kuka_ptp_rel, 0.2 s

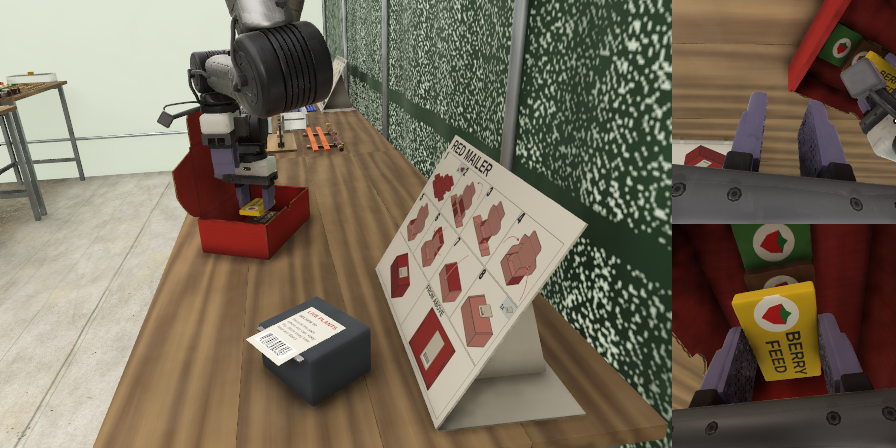R joints 29 18 -112 92 23 -66 9, 152 -40 885, -1 0 -100, 100 7 -1, 51. L joints -32 15 -38 125 -8 -91 59, 117 105 1017, 0 0 -100, 33 -94 0, 28. Torso joints 681. Base. Camera -437 883 1277, 36 -85 -39, -93 -38 -4

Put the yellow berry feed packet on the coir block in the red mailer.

R: PTP_REL {A1 -0.70, A2 -1.47, A3 -0.89, A4 -5.06, A5 0.17, A6 3.59, A7 -0.38}
R: GRIP(47.8)
L: PTP_REL {A1 -0.04, A2 -0.02, A3 -0.04, A4 0.06, A5 -0.04, A6 -0.05, A7 0.01}
